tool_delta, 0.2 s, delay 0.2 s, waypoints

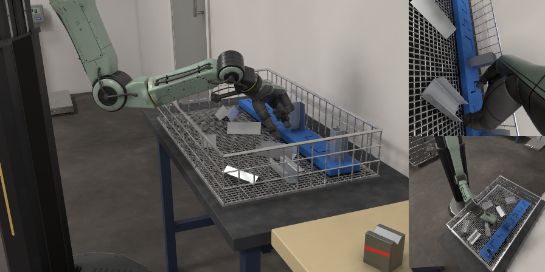R 202 543 1440, 45 87 -19, 47 -5 88, 41, tips 19 14 149, 19 98 150, 8 52 89, -13 49 79. Base. Camera 644, -1 36 93, 100 4 0

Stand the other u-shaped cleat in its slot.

R511489522502492493499t500500500i500500500m500500500r500500500 B500500500
